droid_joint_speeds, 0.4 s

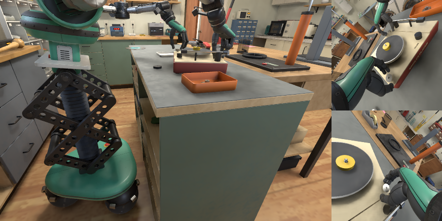R joints 112 59 -107 91 82 -50 24, 619 -278 931, -1 0 -100, 98 22 -1, 36, tips 15 21 124, 24 72 126, 6 73 126, -10 41 63, -22 40 56. L joints 97 31 -87 96 78 -57 18, 540 -27 940, 0 1 -100, -64 77 1, 35, tips 15 -21 124, 23 -71 125, 6 -72 125, -10 -41 63, -22 -40 56. Torso joints 216. Base. Camera 72 -900 1057, 37 80 -47, 91 -41 1

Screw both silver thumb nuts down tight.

[-0.43, -0.25, 0.54, -0.86, 1.35, -0.55, -2.74, 0.63, 0.000, 0.000, 0.000, 0.000, 0.000, 0.000, 0.000, 0.000, 0.000, 0.000, 0.000, 0.006, 0.000, -0.001, 0.003, -0.02, -0.32, -0.03, 0.13, -0.94, -0.94, 2.11, 0.63, 0.000, 0.000, 0.000, 0.001, -0.002, 0.000, 0.000, 0.000, 0.000, 0.000, 0.000, 0.003, -0.001, 0.001, 0.007, 0.001, 0.000, 0.000, 0.000]
